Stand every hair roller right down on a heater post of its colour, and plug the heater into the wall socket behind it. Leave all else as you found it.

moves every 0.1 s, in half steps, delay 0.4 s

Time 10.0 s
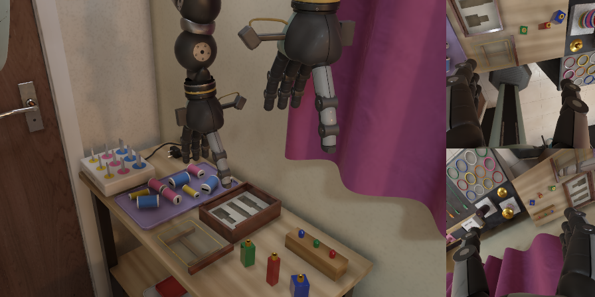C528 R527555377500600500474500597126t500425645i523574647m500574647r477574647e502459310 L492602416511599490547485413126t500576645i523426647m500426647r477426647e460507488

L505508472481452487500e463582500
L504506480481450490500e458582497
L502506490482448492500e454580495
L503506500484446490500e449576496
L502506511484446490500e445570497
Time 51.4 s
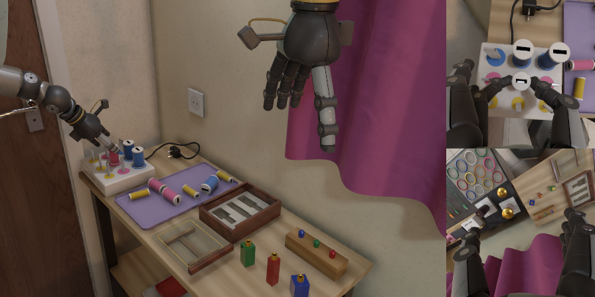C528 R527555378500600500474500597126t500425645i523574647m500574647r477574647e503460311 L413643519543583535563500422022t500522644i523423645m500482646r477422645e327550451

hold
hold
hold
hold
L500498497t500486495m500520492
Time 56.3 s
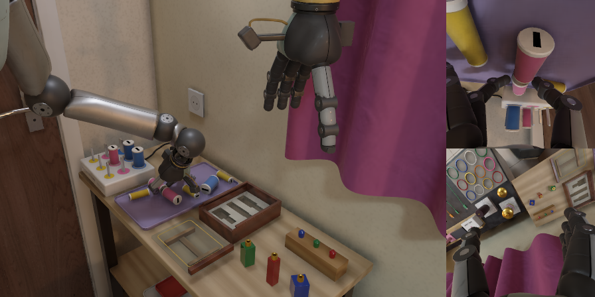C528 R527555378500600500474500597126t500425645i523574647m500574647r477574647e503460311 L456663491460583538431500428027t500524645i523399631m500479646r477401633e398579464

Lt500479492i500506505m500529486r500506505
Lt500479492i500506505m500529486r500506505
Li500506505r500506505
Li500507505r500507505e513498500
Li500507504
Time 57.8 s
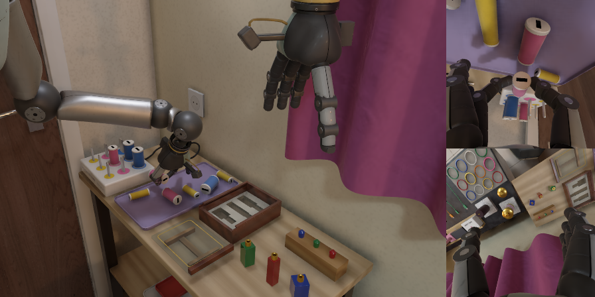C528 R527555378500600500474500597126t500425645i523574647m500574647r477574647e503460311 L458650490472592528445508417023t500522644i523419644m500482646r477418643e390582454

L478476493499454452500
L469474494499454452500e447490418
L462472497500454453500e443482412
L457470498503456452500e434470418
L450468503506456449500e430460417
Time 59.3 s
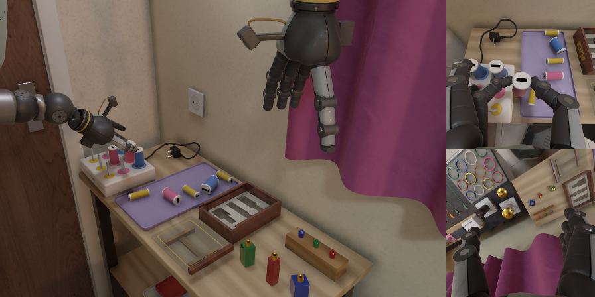C528 R527555377500600500474500597126t500425645i523574647m500574647r477574647e503460311 L428626499561560552564501424022t500522644i523421645m500482646r477422645e339560405

hold
hold
hold
L500502497501502498500
L500506500500506497500
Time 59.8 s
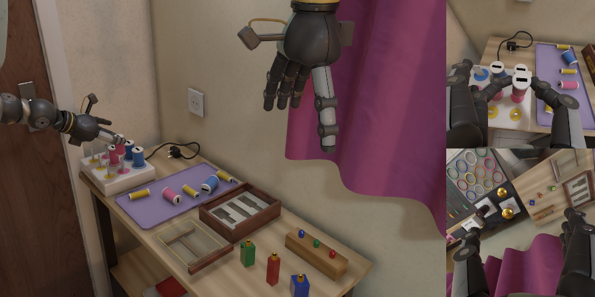C528 R527555378500600500474500597126t500425645i523574647m500574647r477574647e503460311 L422628506563556554566499425022t500522644i523421645m500482646r477422645e337560409

L499506502500506497500
L496508502500504497500
L498508499
L500508497
L500510497
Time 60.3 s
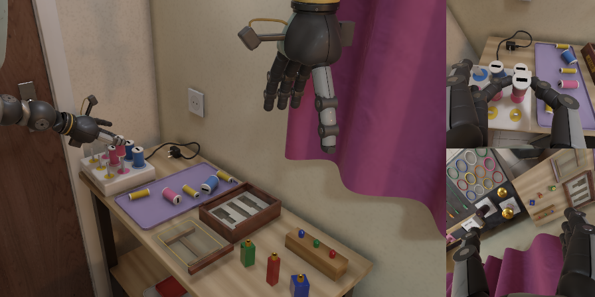C528 R527555377500600500474500597126t500425645i523574647m500574647r477574647e503460311 L422629506565555552564498423022t500522644i523421645m500482646r477422645e336560410

L498510499
L497508500
L498508499
L498510499498500503500
L498508499495500506500
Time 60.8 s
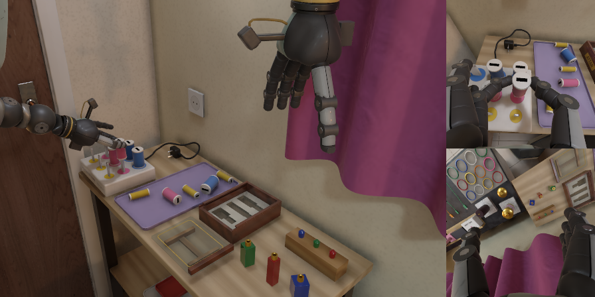C528 R527555377500600500474500597126t500425645i523574647m500574647r477574647e503460311 L422632506566554552563498422022t500522644i523421645m500482646r477422645e337561411

L500506500493500510500
L500508500492500511500
L500508500490500513500
L500508500490500513500
L498508499490500513500
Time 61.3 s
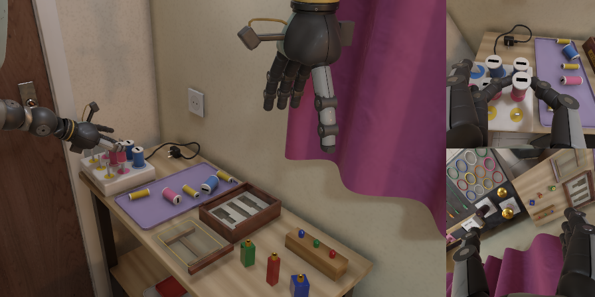C528 R527555377500600500474500597126t500425645i523574647m500574647r477574647e503460311 L422635506564559550563498422022t500522644i523421645m500482646r477422645e337562413

L498508499489500512500
L498506499489500512500
L498506499490500513500
L500508497490500513500
L500508497490500513500
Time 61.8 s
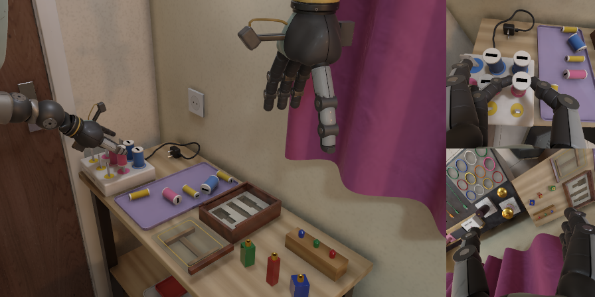C528 R527555378500600500474500597126t500425645i523574647m500574647r477574647e503460311 L422638506557569545563498422022t500522644i523421645m500482646r477422645e337563418

L498508499490500513500
L500508500492500511500
L498508499492500511500
L498508499494500508500
L498508499496500505500
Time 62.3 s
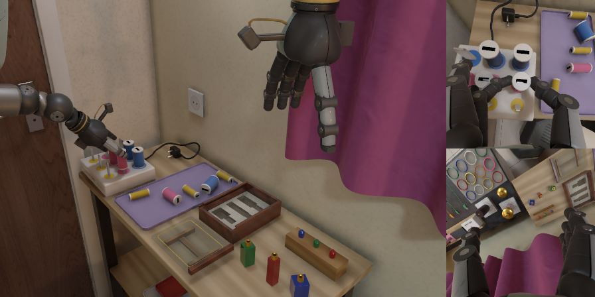C528 R527555378500600500474500597126t500425645i523574647m500574647r477574647e503460311 L422640507549579538563499423022t500522644i523421645m500482646r477422645e337564425

L500508497
L500506497
L498498499
L498498499
hold
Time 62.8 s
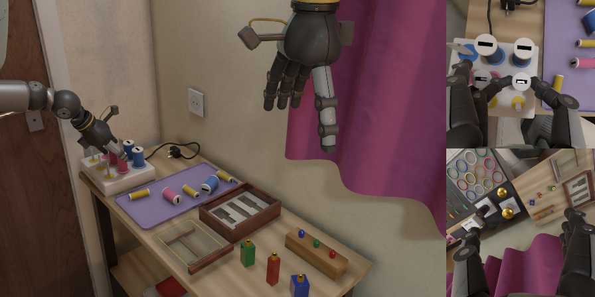C528 R527555378500600500474500597126t500425645i523574647m500574647r477574647e503460311 L422643507543584534563499423022t500522644i523421645m500482645r477422645e339565429

hold
hold
hold
Lt500483494i500501500m500526489
L497496498t500493498m500511497
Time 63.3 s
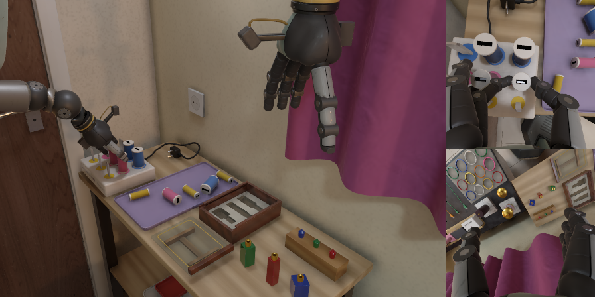C528 R527555378500600500474500597126t500425645i523574647m500574647r477574647e503460311 L422643507543584534563499423022t500522644i523421645m500482646r477422645e339565429

Lt500501500i500499500m500501500
L500494497i500499500m500500499
L500490497t500501500m500500499
L498488499m500500499
L498482499t500502500m500499500
L500474500t500506500i500495497m500493500r500494497
L498470499t500512500i500488493m500488501r500487493
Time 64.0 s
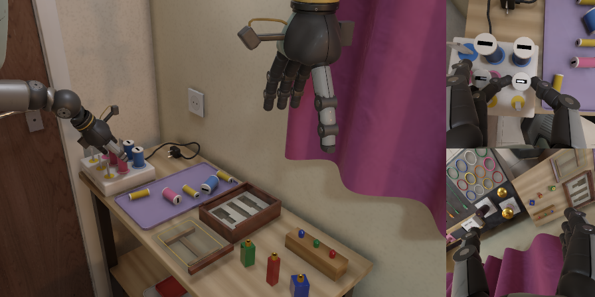C528 R527555378500600500474500597126t500425645i523574647m500574647r477574647e503460311 L422642506543584534563499423027t500524645i523420645m500479646r477422645e338565429

L500470497t500512500i500483489m500487501r500486492
L505470496502504501500t500513500i500484489m500487500r500487491
L512474497505510504500i500488491m500491500r500489492
L523482492510522510500t500505500i500493494r500492494
L533492490516534515500i500496497
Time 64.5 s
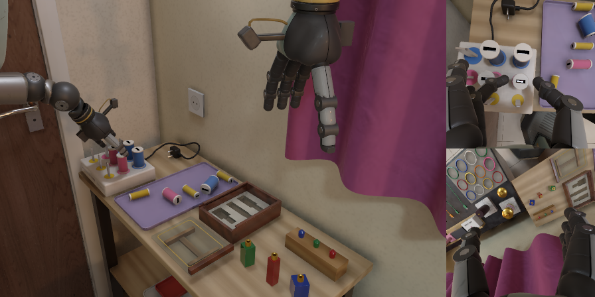C528 R527555378500600500474500597126t500425645i523574647m500574647r477574647e503460311 L423635506543584534563499422049t500534645i523408637m500468647r477410638e337564429

L546500489521544518500i500498498r500496497
L552506487522552521500
L556510485523554522500r500497498e515504564
L556512485524554521500
L558514483523556520500
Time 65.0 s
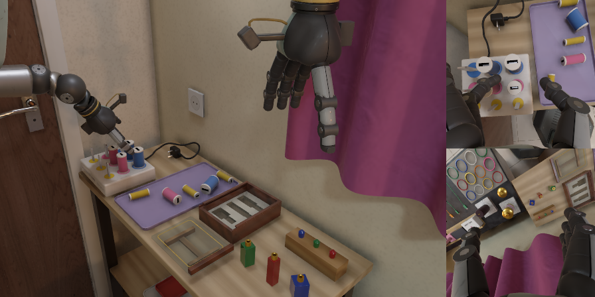C528 R527555378500600500474500597126t500425645i523574647m500574647r477574647e503460311 L430632505542584533542514410062t500540645i523398630m500461647r477400631e337564436

L556512485522558521500
L555510486521558518500
L554512485521558518500
L554512485520556517500e540496573
L554512485521558516500
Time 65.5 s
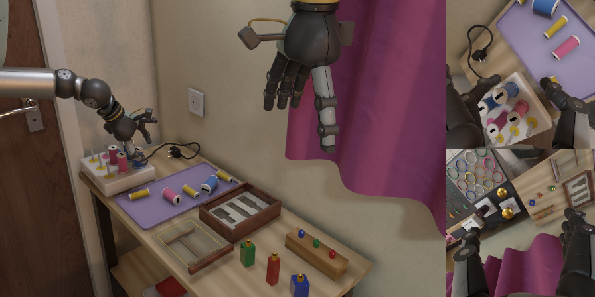C528 R527555378500600500474500597126t500425645i523574647m500574647r477574647e503460311 L448636501541586529480539410062t500540645i523398629m500461647r477397629e342565453

L554512485521558516500
L552512484519558514500
L551510486520558513500
L552510487520560513500
L552512487519560512500
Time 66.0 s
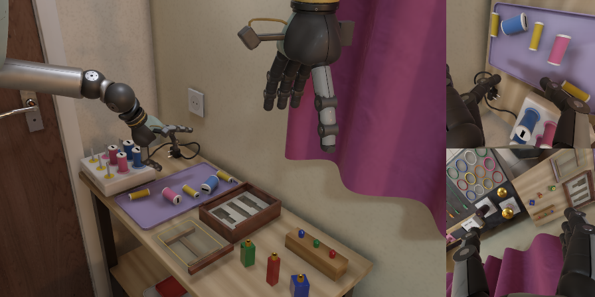C528 R527555378500600500474500597126t500425645i523574647m500574647r477574647e503460311 L462640497542588523436547439062t500540645i523398629m500461647r477397629e353564472

L552512487518560509500
L551514486520560507500
L548514486520558507500
L540516487518552506500
L532518491515544504500
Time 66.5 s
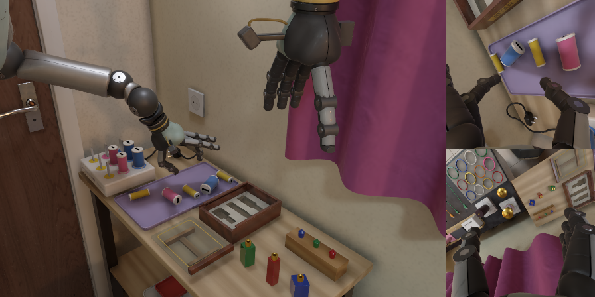C528 R527555378500600500474500597126t500425645i523574647m500574647r477574647e503460311 L476644494543589516411545493062t500540645i523398629m500461647r477397629e368562485

L522522491509528502500
L515522494504516501500
L505514496502506501500
hold
hold
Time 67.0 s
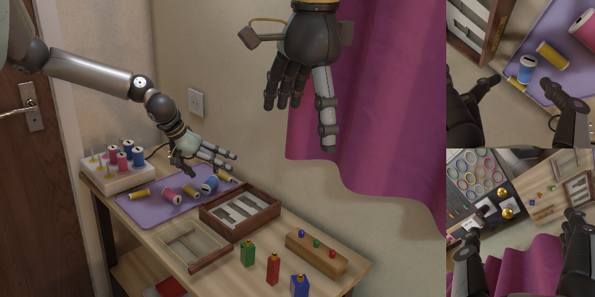C528 R527555378500600500474500597126t500425645i523574647m500574647r477574647e503460311 L487650491545589510416538538062t500540645i523398629m500461647r477397629e380562489

hold
L497512498t500497500m500504500
L495526496t500493500m500507500
L495530496t500490500m500510500
L495526496t500488500m500511500
L495522496t500488500m500512500
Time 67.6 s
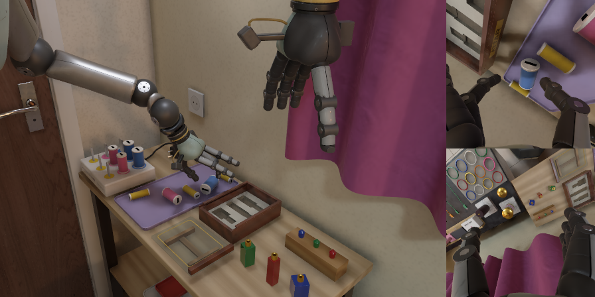C528 R527555378500600500474500597126t500425645i523574647m500574647r477574647e503460311 L488652491544589509417537541062t500540645i523398629m500461647r477397629e382563488

L497518498t500497499m500505499
L498508499t500490498i500504503m500515496r500503502
Lt500498500i500499500m500502500r500501500
Lt500499500m500501500r500499499
Lt500491497i500502502m500513496r500501501
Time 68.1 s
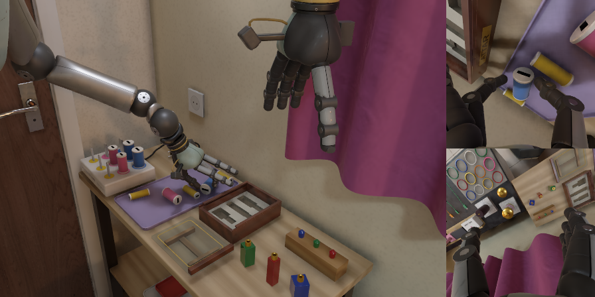C528 R527555378500600500474500597126t500425645i523574647m500574647r477574647e503460311 L487661490544589509417537541034t500527645i523398629m500476647r477397629e383565486

Lt500483495i500506505m500525490r500504504
Lt500480493m500530487r500506505
L500496497i500506505r500506505
L498482499t500479492i500506505m500530487r500506505
L496464499500494497500i500507505m500529487r500507505
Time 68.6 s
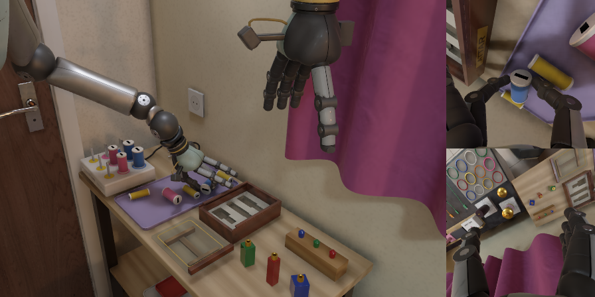C528 R527555378500600500474500597126t500425645i523574647m500574647r477574647e503460311 L487661491544589509417537541029t500525644i523399630m500478646r477399630e383565486

L488450503498480493500i500507505r500507505
L481440506494464491500
L476436509492452487500i500505503r500505503
L470436513490446483500
L466442515490444480500
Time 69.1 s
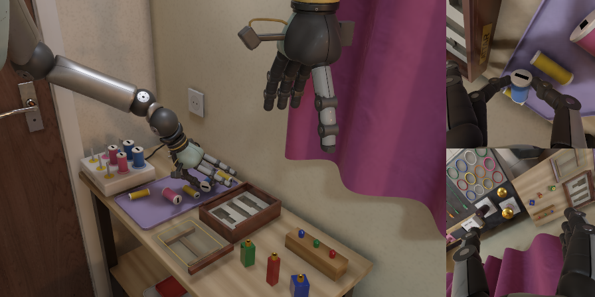C528 R527555378500600500474500597126t500425645i523574647m500574647r477574647e503460311 L486656491545589510416539537028t500525644i523409638m500479645r477408638e379563487

L465448516490442477500i500503501r500503502
L461454518489442474500
L460456520489442472500i500503502
L458460519488442469500i500505502r500501500e450500460
L457466520490444467500i500504502r500499499
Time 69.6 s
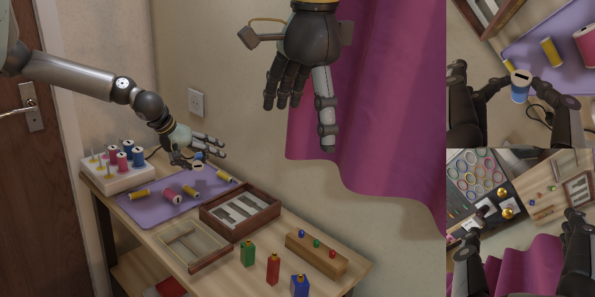C528 R527555378500600500474500597126t500425645i523574647m500574647r477574647e503460311 L478639496550582527417554487028t500525644i523415642m500479645r477414642e364562482

L458470523489446464500
L458474523489448462500i500502501r500502501
L456478522487450460500
L456482522487450458500
L455484524488452456500
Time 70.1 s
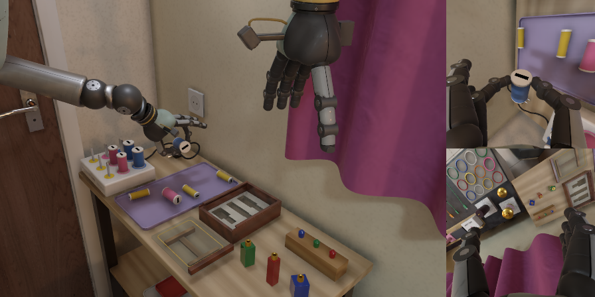C528 R527555378500600500474500597126t500425645i523574647m500574647r477574647e503460311 L468629502552573544450568446028t500525644i523421645m500479645r477416643e350562470

L455486524486454455500
L454490525488456453500e484506441
L452494527487458450500
L450494527487460450500
L450496527487464448500
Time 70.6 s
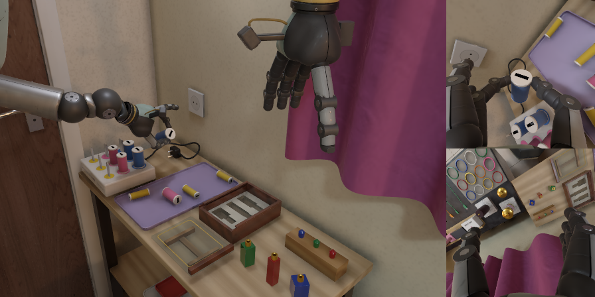C528 R527555378500600500474500597126t500425645i523574647m500574647r477574647e503460311 L455624510553558562515566426028t500525644i523422645m500479645r477418644e342565451

L447498530488466446500
L443500532488466446500
L439500534490470447500
L438500536490474450500
L437502538492482464500e492494491
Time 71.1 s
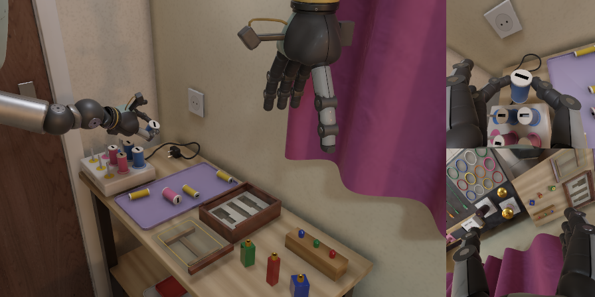C528 R527555378500600500474500597126t500425645i523574647m500574647r477574647e503460311 L443622518552543574562540433028t500525644i523422645m500479645r477418644e339566437

L434502541497490478500e484486508
L432508544498496489500
L430516543500498497500
L446524532
L468528519
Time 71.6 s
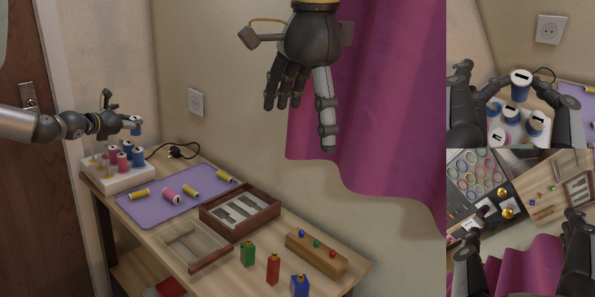C528 R527555377500600500474500597126t500425645i523574647m500574647r477574647e503460311 L425623529549528583586502449028t500525644i523422645m500479645r477418644e337564431

L488518506
hold
hold
hold
hold
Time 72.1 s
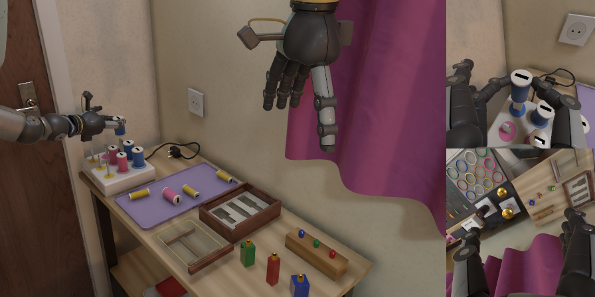C528 R527555378500600500474500597126t500425645i523574647m500574647r477574647e503460311 L413629537549527583586501449028t500525644i523422645m500479645r477418644e336563434

L498502499498502499500
L500506497497504500500
L500506497497504500500
L500506497
L498506499500502500500
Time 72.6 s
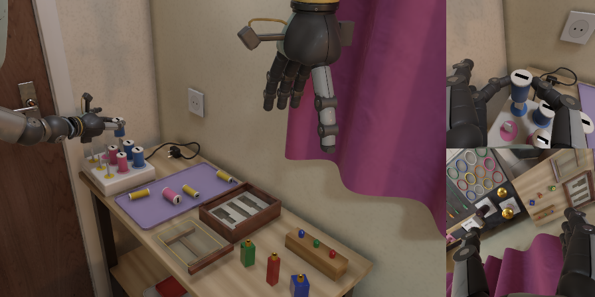C528 R527555378500600500474500597126t500425645i523574647m500574647r477574647e503460311 L413629537549528583586500449028t500525644i523422645m500479645r477418644e336563435

L498508499
L498508499
L500508497
L500508497
L500510497
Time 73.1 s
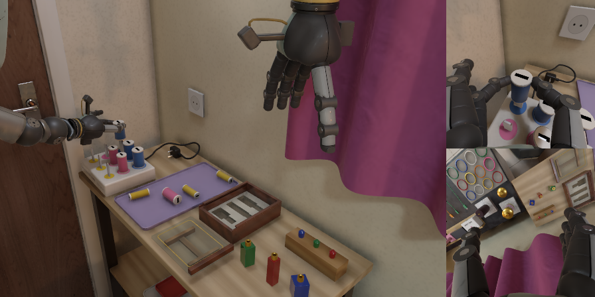C528 R527555378500600500474500597126t500425645i523574647m500574647r477574647e503460311 L413632537551529581585500447028t500525644i523422645m500479645r477418644e336563436

L498508499494500505500
L498506499486500509500
L498506499482500511500
L498506499479500512500
L498504499478500513500e482478531
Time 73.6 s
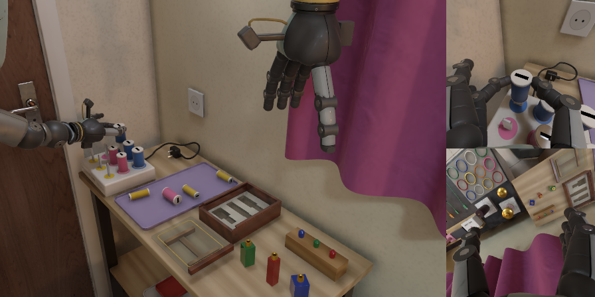C528 R527555378500600500474500597126t500425645i523574647m500574647r477574647e503460311 L414635537550533580585500447028t500525644i523422645m500479645r477418644e337564436

L498504499479500514500
L500506500479500514500
L500506500478500513500
L500506500478500513500
L498506499478500513500
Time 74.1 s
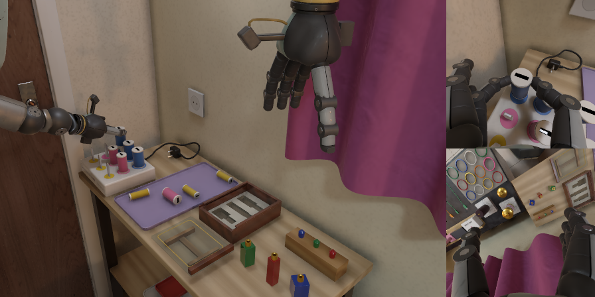C528 R527555378500600500474500597126t500425645i523574647m500574647r477574647e503460311 L414637537545551573585500447027t500524644i523422645m500479645r477418644e333559443

L501504498476500515500
L500506500476500515500e508496533
L502506501478500513500e516510519
L502506501478500513500t500483494m500526490r500502500e523520512
L500498497500500500500t500486495i500501500m500522492e502500501
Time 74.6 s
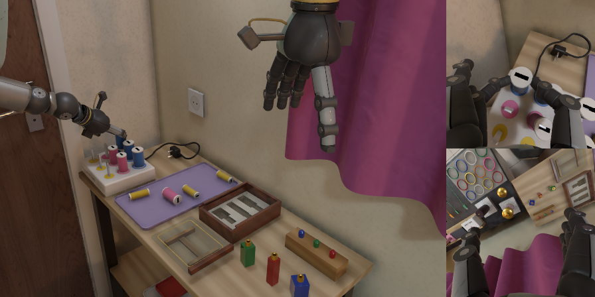C528 R527555378500600500474500597126t500425645i523574647m500574647r477574647e503460311 L414640537538571560585500447027t500524644i523422645m500479645r477418644e331555452

Lt500484494m500525490r500502501
Lr500502501
hold
Li500499500
hold
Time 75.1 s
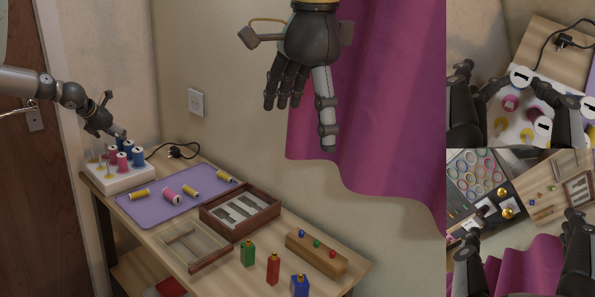C528 R527555378500600500474500597126t500425645i523574647m500574647r477574647e503460311 L414641537534577554585500447027t500523644i523423645m500479646r477420644e333556454

Lt500485495m500524490
L498496499t500493498m500512496
Lt500501500i500501500m500501500
L498494499m500499500
L501494498
L501492498t500501500m500499500
L500488497e503508490
L500484497t500506500i500496498m500495500r500497499e503510482
L500478497t500510500i500487493m500491500r500487493e502508484
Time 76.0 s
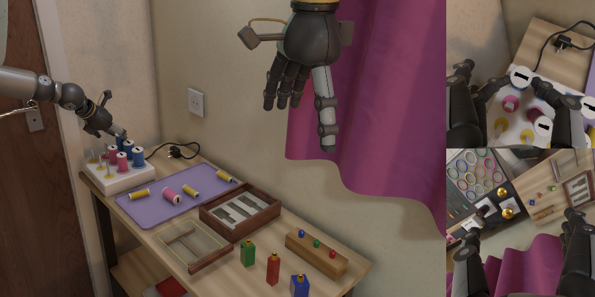C528 R527555378500600500474500597126t500425645i523574647m500574647r477574647e503460311 L414640537534577554585500447031t500525644i523423645m500477646r477422645e333555454

L497472498t500508501i500486492r500484491e497502490
L497468498t500504501i500486492m500495500r500486492e497502488
L502466494503502502500i500488492r500488491e504510478
L512466487505504506500i500490493r500492493e507512480
L528472476508508519500i500492494r500496497
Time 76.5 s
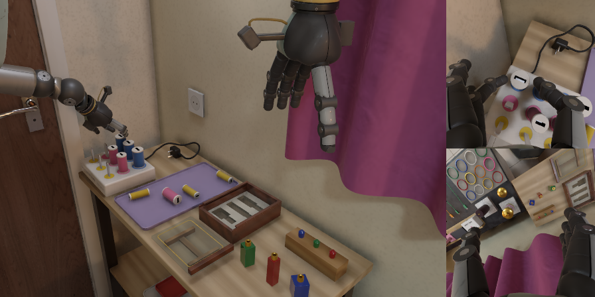C528 R527556378500600500474500597126t500425645i523574647m500574647r477574647e503460311 L414635537534577554585500447047t500533645i523412639m500468646r477409638e333557450

L542478464516512532500i500495496r500496496
L555482456516518542500e518504543
L562488451511522548500i500499499r500496496e526496585
L565492446507526550500t500501500i500498498
L562496447503526552500
